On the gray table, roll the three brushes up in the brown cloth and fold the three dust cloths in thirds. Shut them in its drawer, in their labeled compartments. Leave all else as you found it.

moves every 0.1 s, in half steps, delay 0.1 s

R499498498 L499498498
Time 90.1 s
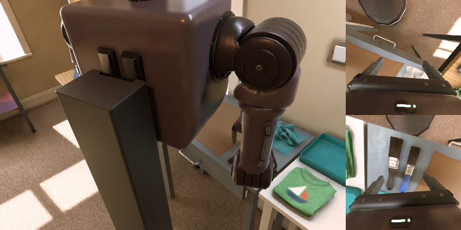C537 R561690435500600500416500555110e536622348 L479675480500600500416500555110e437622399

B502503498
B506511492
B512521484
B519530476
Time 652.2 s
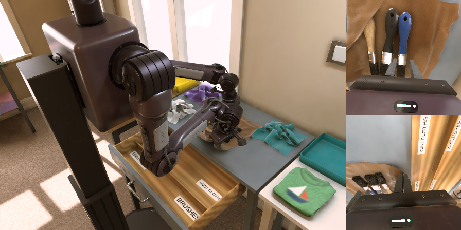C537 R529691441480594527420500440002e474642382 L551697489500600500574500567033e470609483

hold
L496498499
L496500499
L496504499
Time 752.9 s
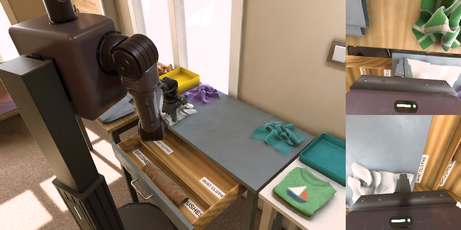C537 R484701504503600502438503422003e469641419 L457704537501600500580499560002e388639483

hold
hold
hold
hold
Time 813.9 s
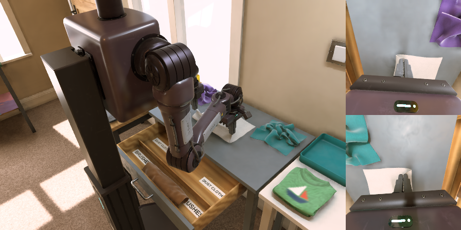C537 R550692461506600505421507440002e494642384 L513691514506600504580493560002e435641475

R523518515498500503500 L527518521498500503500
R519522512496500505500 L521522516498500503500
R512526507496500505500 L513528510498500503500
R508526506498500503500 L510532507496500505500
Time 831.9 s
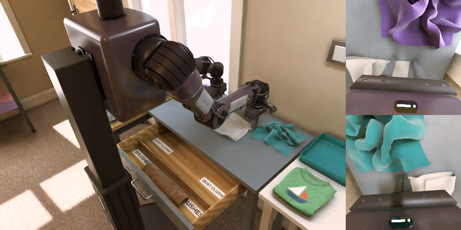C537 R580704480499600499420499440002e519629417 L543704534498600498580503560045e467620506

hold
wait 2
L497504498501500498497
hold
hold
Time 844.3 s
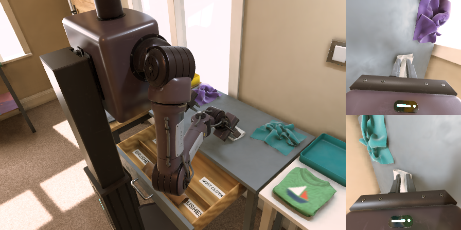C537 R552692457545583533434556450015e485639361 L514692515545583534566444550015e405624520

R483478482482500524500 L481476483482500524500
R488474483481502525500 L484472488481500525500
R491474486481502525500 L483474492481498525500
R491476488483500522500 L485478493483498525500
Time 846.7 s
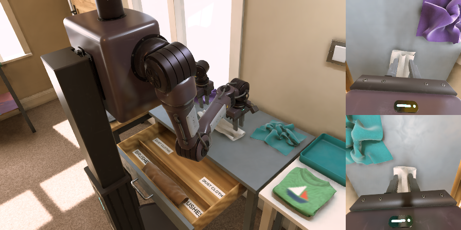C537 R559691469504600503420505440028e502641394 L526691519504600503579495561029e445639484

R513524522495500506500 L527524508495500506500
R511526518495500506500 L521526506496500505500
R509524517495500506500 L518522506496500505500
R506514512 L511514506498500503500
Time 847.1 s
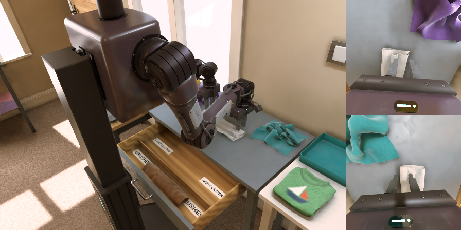C537 R563698475497600498420496440028e507638406 L533698521497600498580503560029e455633493

hold
hold
hold
hold
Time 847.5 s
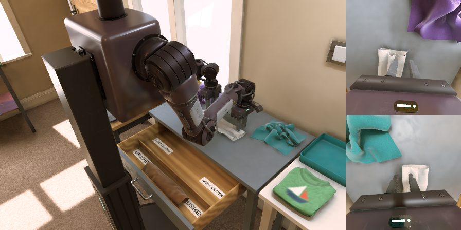C537 R563698475497600498420496440028e508637407 L533698521497600498579504561029e456632494

L500498497
R498508499 L500508497
R498522499 L498522496
R497524498 L497524498
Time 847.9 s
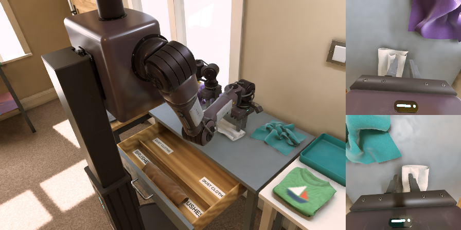C537 R563700475497600498420496440028e508637407 L534700521497600498580504561029e455632494

R498512499 L496512499
hold
hold
L500498497500502500500
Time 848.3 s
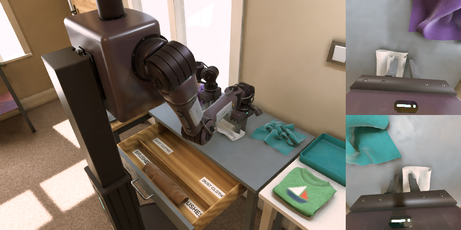C537 R563703475497600498420496440028e507637407 L533703521497600498579504561029e455632496

hold
hold
L497498498
hold
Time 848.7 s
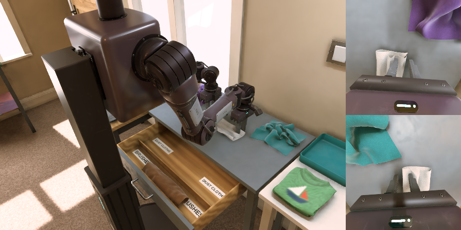C537 R563703475497600498420496440028e507637407 L533703521497600498580504560029e455632496

L498500499
R500500497 L498502499
R500502497 L498502499
L497502498
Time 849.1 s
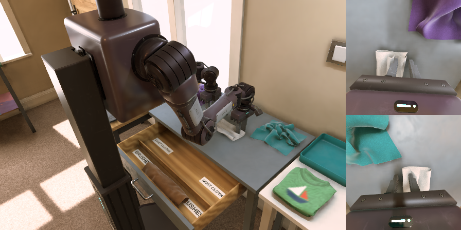C537 R563703475497600498420496440028e507637407 L533703521497600498580504560029e455632496

L498502499
R497500498 L498504499
R498502499
hold
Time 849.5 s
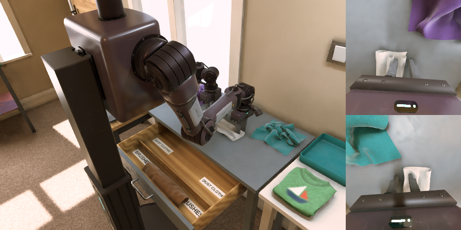C537 R563703475497600498420497440028e507637407 L533704521497600498580504560030e455632496

L497500498
hold
L498502499
hold
hold
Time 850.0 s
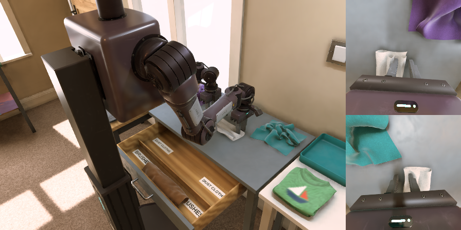C537 R563703475497600498420496440028e507637408 L533704521497600498580504560030e455632496

R498500499502500501497 L497502498500500500497
L497502498500500500496
R498500499500500500500 L497500498500500500508
R498500499500500500508
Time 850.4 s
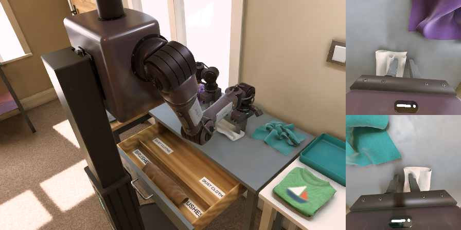C537 R563703475497600498420496440028e507637408 L533704521497600498580504560030e455632496

R498500499500500500497 L498502499501500498497
hold
hold
R500500497501500498496
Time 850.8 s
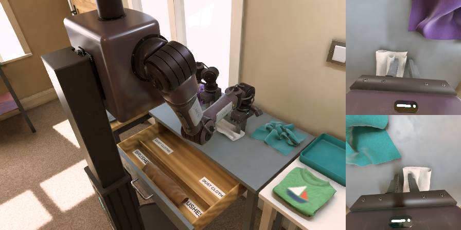C537 R563703475496600498420496440025e507637408 L533703521497600498580503560028e455632496

L497500498
R500500500500500500497 L498500499498500499497
hold
R498500499500500500497 L498502499500500500497
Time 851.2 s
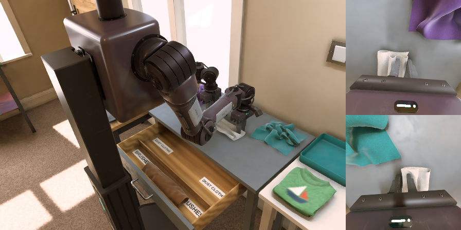C537 R563703475497600498420496440018e507637408 L533703521497600498580504560020e455632496

R498500499
R498500499500500500497 L497500498500498500497
hold
R498500499501500498497 L498502499500500500497
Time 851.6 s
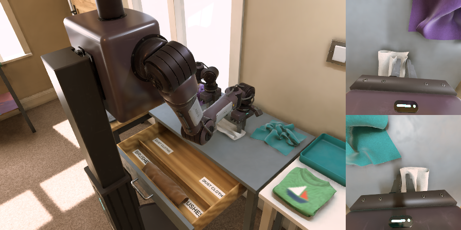C537 R563703475496600498420496440012e507637408 L533703521497600497580504560015e455632496

hold
R500502497500500500497 L497502498500500500497
hold
L497502498500500500497
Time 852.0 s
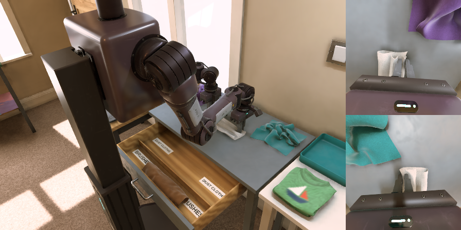C537 R563703475497600498420496440005e507637408 L533703521497600497580504560009e455632496

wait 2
R498502499500500500508
hold
L497504498
hold
R501500498500500500508 L497502498
hold
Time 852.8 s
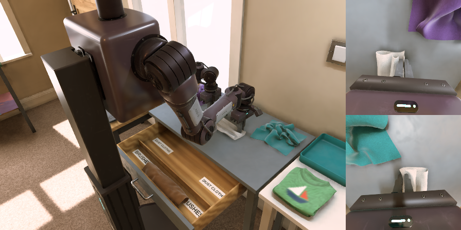C537 R563703475497600498420496440005e507637408 L533703521498600498580503560003e455632496

R498502499
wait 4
R498504499
hold
hold
hold
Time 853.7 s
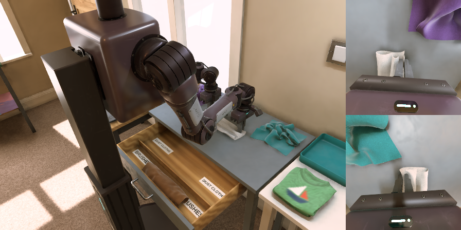C537 R563703475497600497420496440005e507637408 L533703521498600497580503560003e455632496

hold
R498502499501500498505 L497500498500500500497
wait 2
L498502496500500500505
hold
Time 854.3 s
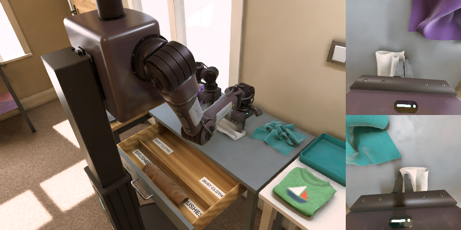C537 R563703475497600498420497440005e507637408 L533703521497600498580503560002e455632496

hold
hold
hold
hold
R498492496 L497490498501500498500
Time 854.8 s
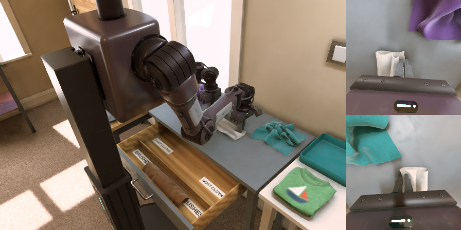C537 R563703475497600498420497440005e507637408 L533703521497600498580503560003e455632496

R496482495501500498500 L495480496502500497500
R496476495505500496500 L495474496502500497500
R494474495 L494472495502500497500
R492472494502500497500 L490472493504500495500
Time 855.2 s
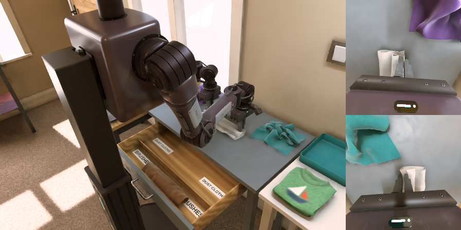C537 R563700474499600500420499440005e506638405 L533700521499600499580501560003e453634494

R490472493504500495500 L486472492505500496500
R487474490504500495500 L484472491505500496500
R487474490504500495500 L484472488504500495500
R487474490504500495500 L484474488504500495500
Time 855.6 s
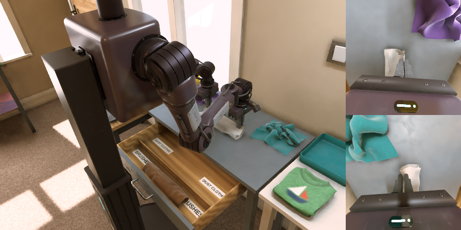C537 R560693473503600503420504440005e504640400 L530693519503600503580496560003e449637488

R490472490504500495500 L484474488504500495500
R484472488504500495500 L481472485504500495500
R481472485504500495500 L478472483504500495500
R481474483504500495500 L473474482504500495500
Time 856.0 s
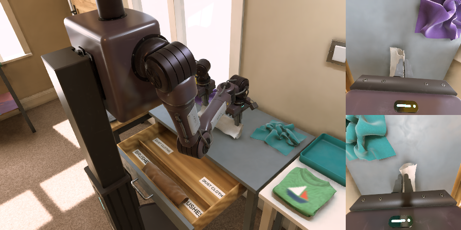C537 R557687470506600506421508440005e502641394 L526687516507600505579491560003e445639481

R479474484504500495500 L473474482504500495500
R479474484504500495500 L475472481504500495500
R481474485504500495500 L476474482
R489484492 L484484491503500500500
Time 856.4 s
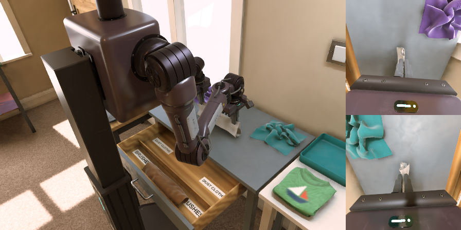C537 R554682468510599508421513440005e501642389 L521682512511599507579487560003e441640475

hold
hold
hold
hold
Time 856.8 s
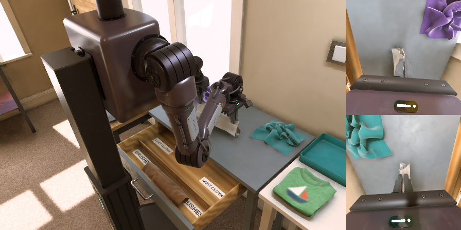C537 R553681467510599508421513440005e501642387 L520681512510599508579487560003e441641472

hold
R497496498 L495498496
R497496498
R497498498
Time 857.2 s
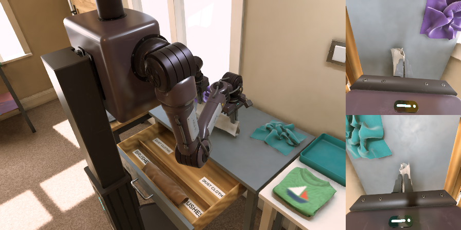C537 R553681467510599509421513440005e501642387 L519681511510599508579487560003e440641472

hold
L498498499
hold
hold
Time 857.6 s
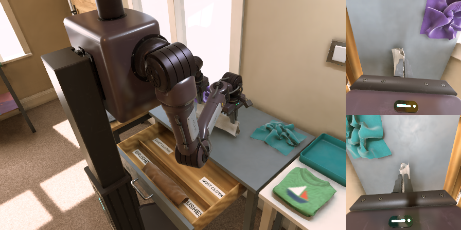C537 R553681467510599509421513440005e501642387 L520681511510599508579487560003e440641472

hold
hold
hold
hold
